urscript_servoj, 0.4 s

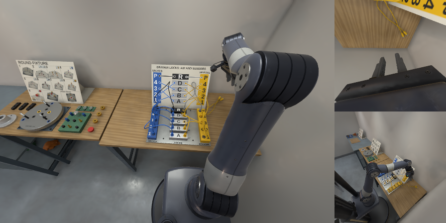R joints 9 30 65 -23 73 -117, 576 -168 268, 15 -40 -90, 93 37 -1, 30. Torso joints 502. Base. Camera 17 158 662, 63 4 -78, 6 -100 0
servoj([0.1626, 0.5227, 1.1312, -0.3970, 1.2807, -2.0416])
rq_move(186)
set_torso([0.502])
set_base([0.000, 0.000, 0.0000])

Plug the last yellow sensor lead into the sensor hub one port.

servoj([0.1850, 0.5856, 1.3294, -0.5401, 0.7981, -2.1633])
set_base([0.000, 0.000, 0.0001])
